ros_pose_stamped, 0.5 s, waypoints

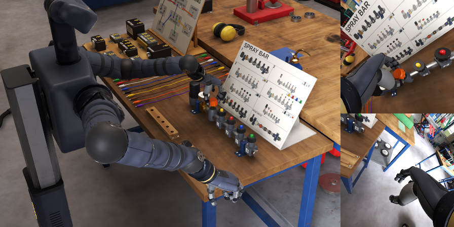R 338 -467 982, 1 1 -100, 98 -18 0, 48, tips 15 15 125, 24 78 125, 6 78 126, -10 40 66, -21 39 59. L 616 57 964, 0 1 -100, -100 -8 0, 30, tips 15 -24 124, 24 -69 125, 6 -69 125, -10 -43 56, -22 -41 51. Base. Camera -232 -1348 1985, 35 76 -55, 89 -45 -5
right_pose: {position: {x: 0.3376, y: -0.4672, z: 0.9815}, orientation: {x: -0.768, y: -0.641, z: -0.004, w: 0.000}}
right_gripper: {position: 0.0479}
right_thumb: {thumb_x: 0.0152, thumb_y: 0.0153, thumb_z: 0.1247}
right_index: {index_x: 0.0237, index_y: 0.0781, index_z: 0.1254}
right_middle: {middle_x: 0.0064, middle_y: 0.0783, middle_z: 0.1256}
right_ring: {ring_x: -0.0096, ring_y: 0.0403, ring_z: 0.0657}
right_little: {little_x: -0.0210, little_y: 0.0394, little_z: 0.0593}
left_pose: {position: {x: 0.6159, y: 0.0569, z: 0.9638}, orientation: {x: -0.735, y: 0.678, z: 0.004, w: 0.000}}
left_gripper: {position: 0.0296}
left_thumb: {thumb_x: 0.0150, thumb_y: -0.0240, thumb_z: 0.1243}
left_index: {index_x: 0.0238, index_y: -0.0686, index_z: 0.1253}
left_middle: {middle_x: 0.0063, middle_y: -0.0686, middle_z: 0.1252}
left_ring: {ring_x: -0.0098, ring_y: -0.0426, ring_z: 0.0559}
left_little: {little_x: -0.0218, little_y: -0.0414, little_z: 0.0509}
base: {forward: 0.0000, left: 0.0000, turn_left: 0.000}

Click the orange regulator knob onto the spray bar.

right_pose: {position: {x: 0.3373, y: -0.4672, z: 0.9817}, orientation: {x: -0.768, y: -0.641, z: -0.004, w: 0.000}}
right_gripper: {position: 0.0475}
right_thumb: {thumb_x: 0.0149, thumb_y: 0.0157, thumb_z: 0.1249}
right_index: {index_x: 0.0236, index_y: 0.0774, index_z: 0.1254}
right_ring: {ring_x: -0.0097, ring_y: 0.0405, ring_z: 0.0657}
right_little: {little_x: -0.0207, little_y: 0.0394, little_z: 0.0593}
left_pose: {position: {x: 0.6145, y: 0.0557, z: 0.9570}, orientation: {x: -0.735, y: 0.678, z: 0.004, w: 0.000}}
left_gripper: {position: 0.0135}
left_thumb: {thumb_x: 0.0190, thumb_y: -0.0585, thumb_z: 0.1108}
left_index: {index_x: 0.0213, index_y: -0.0511, index_z: 0.1194}
left_middle: {middle_x: 0.0052, middle_y: -0.0511, middle_z: 0.1182}
left_ring: {ring_x: -0.0100, ring_y: -0.0421, ring_z: 0.0564}
left_little: {little_x: -0.0211, little_y: -0.0406, little_z: 0.0517}
